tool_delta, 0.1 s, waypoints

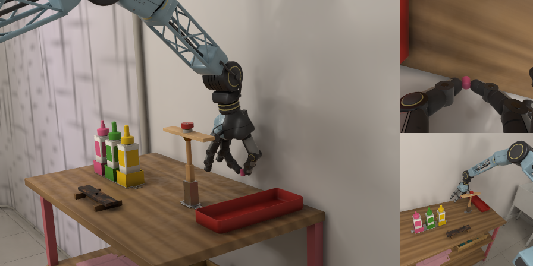R 98 442 1597, 17 97 18, -75 1 66, 11, tips 0 -18 175, 30 104 172, 0 16 178, -30 107 171. Camera 516, -1 21 98, 100 5 0

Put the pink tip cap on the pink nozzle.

R499522417500500499489t500504499i500504497m500497499r500508494
